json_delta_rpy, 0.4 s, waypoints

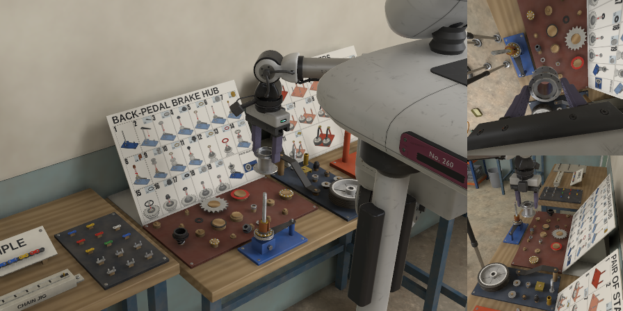R 703 -62 203, 0 0 -100, 100 9 0, 62. Camera -443 791 948, 74 -49 -47, -55 -84 1

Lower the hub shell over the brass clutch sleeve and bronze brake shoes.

{"arm": {"position": {"x": -75.0, "y": 55.1, "z": 32.7}, "rotation": {"roll": 0.1, "pitch": 0.3, "yaw": 0.0}, "grip": 0.49}}
